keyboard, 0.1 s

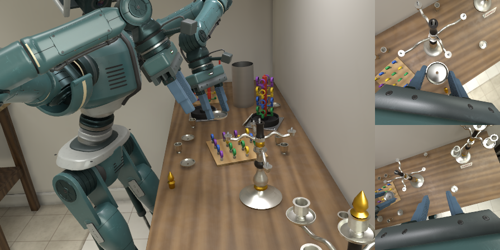R -21 256 677, 43 90 -4, -11 0 -99, 42. L 48 380 911, 25 94 -25, -72 1 -69, 53. Base. Camera 1439, -4 41 91, 100 10 0

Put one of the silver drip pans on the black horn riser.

L> d18 r8 s10 j1 x10
